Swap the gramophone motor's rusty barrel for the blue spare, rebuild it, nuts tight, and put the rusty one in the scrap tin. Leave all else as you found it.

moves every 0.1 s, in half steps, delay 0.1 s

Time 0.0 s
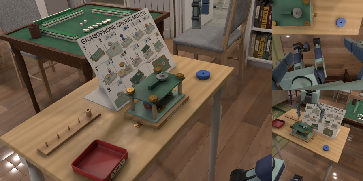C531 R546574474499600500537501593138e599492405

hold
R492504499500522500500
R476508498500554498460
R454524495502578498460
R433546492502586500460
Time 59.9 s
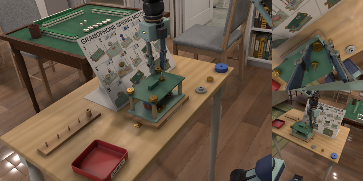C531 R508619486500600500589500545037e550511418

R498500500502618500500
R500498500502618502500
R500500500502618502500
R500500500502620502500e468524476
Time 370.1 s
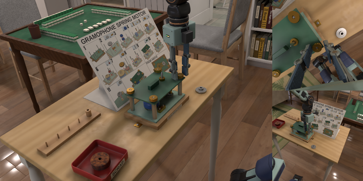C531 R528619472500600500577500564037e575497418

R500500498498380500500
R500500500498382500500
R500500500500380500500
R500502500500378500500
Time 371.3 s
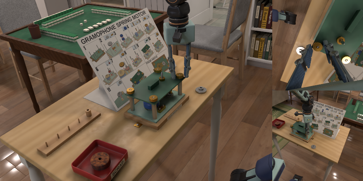C531 R528619472500600500401500489029e581497425

R502500498500596500500
R502500498500616500500
R500500500500620500500
R500500500502620500500
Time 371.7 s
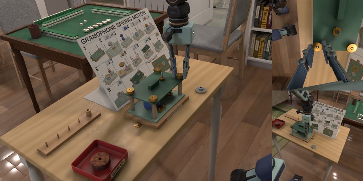C531 R528619472500600500410500544025e580497424

R500500500502620500500
R500500500502618500500
R498500500502620502500
R498500502502620502500
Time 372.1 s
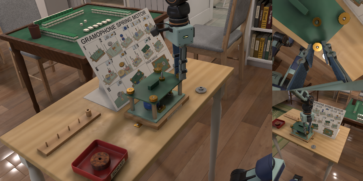C531 R528619472501600500479500598025e577497422

R498500502502618500500
R498498504502618500500
R498498504502620500500
R500498504504620500500
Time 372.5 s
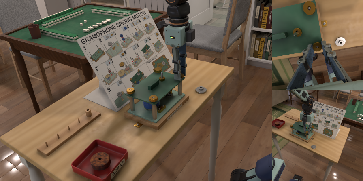C531 R528619471500600499563501578025e575497419

R500498504504620500500
R500498506504608500500
R500498506502596500500
R502498506502578500500
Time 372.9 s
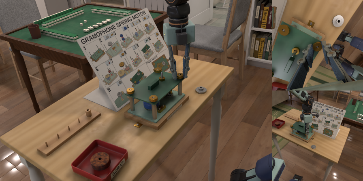C531 R528619471500600499600500502025e573498417

R502498506502558500500
R502498506502532500500
hold
hold
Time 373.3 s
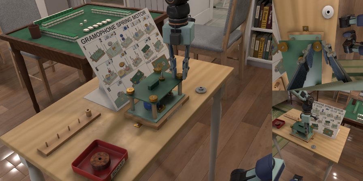C531 R527619471500600499592500460025e571498416

R500500500500500500500
hold
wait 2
R500500500500500500517
hold
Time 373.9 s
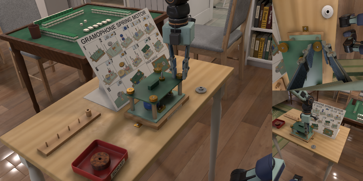C531 R527619471500600499591500460025e571498416

hold
hold
hold
hold
R502482504502506500500
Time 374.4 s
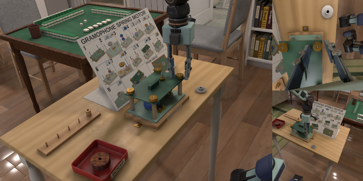C531 R527619471500600499591500460042e571498416

R506466506502510500518
R515466511502510500500
R527482516500510500500
R548504529500512500500
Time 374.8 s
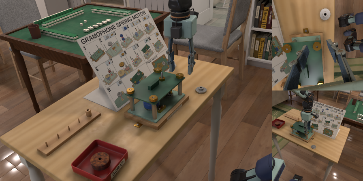C531 R530613473500600500589500454060e574496414

R567526538500512500500
R571550539500510500500
R565564536500510498500
R550576527500510498500
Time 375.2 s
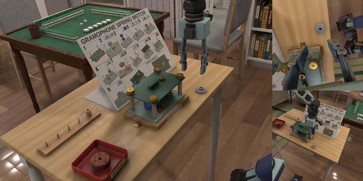C531 R543621481500600500584500446060e575497418

R535580520500510500500
R523570511502510500500
R510550505502508500500
R502526500
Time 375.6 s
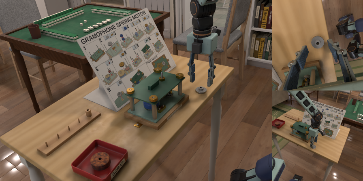C531 R550636484500600500580500440060e569502427

R500508500500502500500
hold
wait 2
R498502500
R496506500
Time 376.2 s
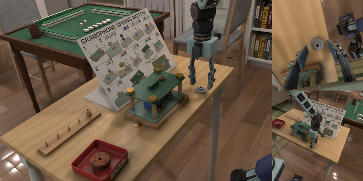C531 R550639485500600500579500439060e567503429

R498508500
R500510500
R500510500
R500512500
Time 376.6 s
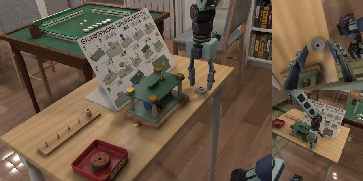C531 R550640485500600500579500439060e566504430

R500512500
R500512500
R500510500
R500510500
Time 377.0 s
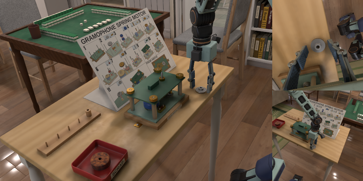C531 R550643485500600500579500439060e565505431

hold
R500502500
hold
hold
R500500500500500500476
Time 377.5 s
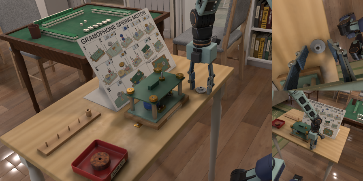C531 R550644485500600500579500439060e565506432

hold
hold
hold
hold
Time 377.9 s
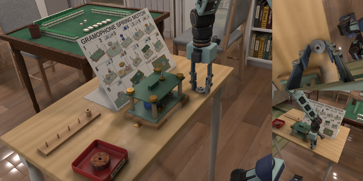C531 R550644485500600500579500439043e565506432

hold
R500500500500500500492
hold
hold
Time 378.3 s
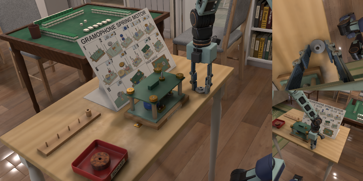C531 R550644485500600500579500439043e565506432

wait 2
R500480500
R498456500
R490430497
R477414491
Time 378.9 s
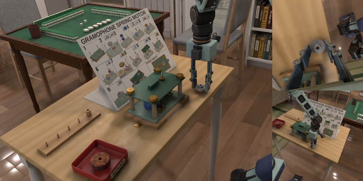C531 R549640485500600500579500439043e567504429

R461410485
R447416482500500500500
R434428476
R426436473
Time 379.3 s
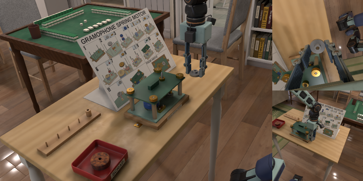C531 R542621482500600500579500439043e573498419

R418446469
R414456470500500500500
R412468468
R420480469
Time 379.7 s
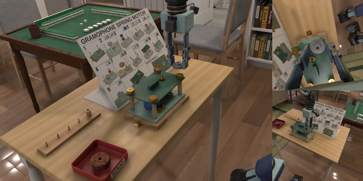C531 R525609475500600500579500439043e572497414

R440496478
R465508488
R486512495
R496510498
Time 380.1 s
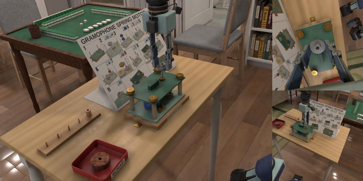C531 R512607470501600500579500439043e566499413

R500506500
R500502500
hold
hold
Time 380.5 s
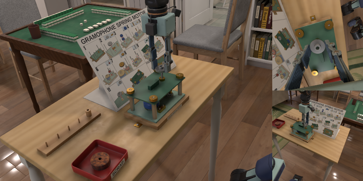C531 R511609470500600500579500439043e565500413

hold
R500502502
R502506502
R502508500
R500510500
R500510500
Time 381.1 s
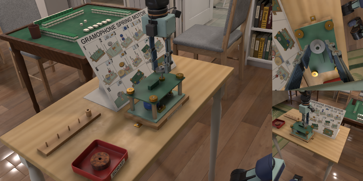C531 R511610470500600500579500439043e565500413

R500510500
R500510500
R500512500
R500512500
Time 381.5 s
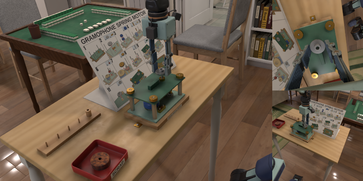C531 R511612470500600500579500439043e564500414

R502510500
R500510500
R500510500
R500510500
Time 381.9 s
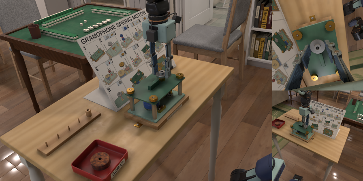C531 R511615470500600500579500439043e563501414

R500510500
R500510500
R500510500
hold
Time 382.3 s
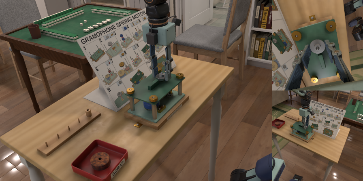C531 R511617470500600500579500439043e562502415

R500500500
hold
hold
hold
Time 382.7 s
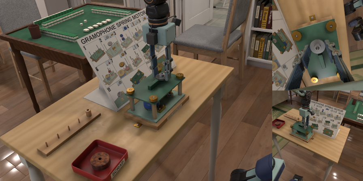C531 R511617470500600500579500439043e562502415

hold
hold
R500500500500500500517
hold
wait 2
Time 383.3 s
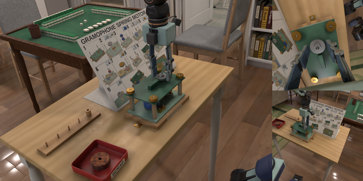C531 R511617470500600500579500439057e562502415

hold
hold
R500482500
R502460500
R504446498
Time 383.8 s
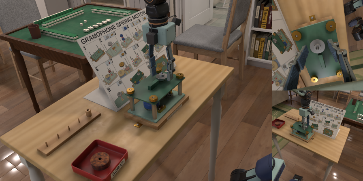C531 R511615470500600500579500439060e563501414

R508440493500500500530
R525436478
R547434461
R565440450
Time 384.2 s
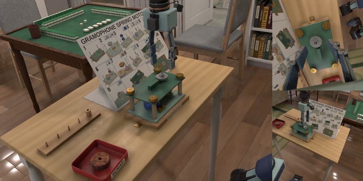C531 R514603468500600500579500439068e571497411

R568450443
R570460443
R568468445
R553484456498500498500
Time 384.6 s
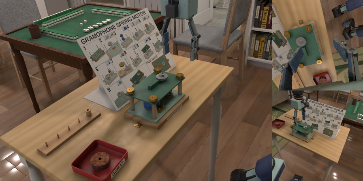C531 R528591456499600501579501439090e593491404

R534498472
R515504487
hold
hold
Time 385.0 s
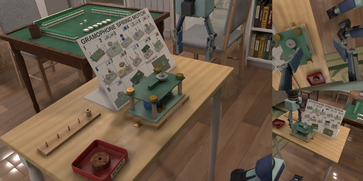C531 R537589450500600501579501439090e605491402

R500500500
hold
hold
hold
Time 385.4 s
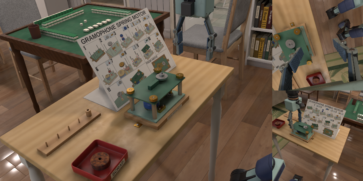C531 R537589450500600500579500439090e604491402

hold
hold
hold
hold
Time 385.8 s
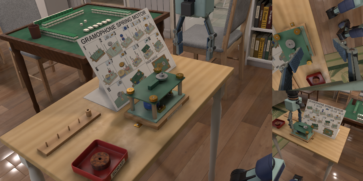C531 R537589450500600500579500439090e604491402

hold
hold
hold
hold
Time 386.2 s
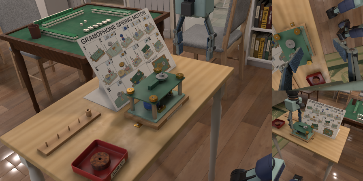C531 R537589450500600500579500439090e604491402

done
